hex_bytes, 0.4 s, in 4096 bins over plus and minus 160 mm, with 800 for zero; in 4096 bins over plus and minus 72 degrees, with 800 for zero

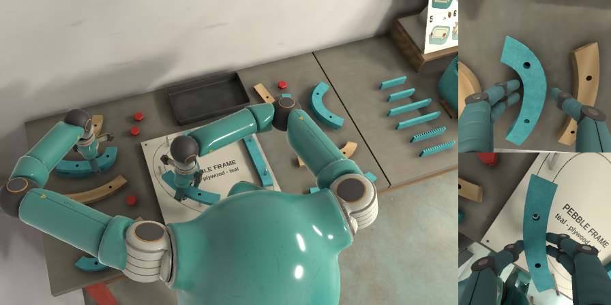R -73 1224 598, 1 100 0, 47 -1 88, 29, tips 0 -23 145, 12 24 147, -12 24 147. L -379 1289 719, -1 100 0, 36 0 -93, 48, tips 0 33 146, 12 -32 147, -12 -32 147. Base. Camera 1325, 3 86 51, 100 -4 0

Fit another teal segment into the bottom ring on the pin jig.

7F88018A48008007F2E19800800800800800800800800800800800800800800800C058007AE801800851800800851800800800800
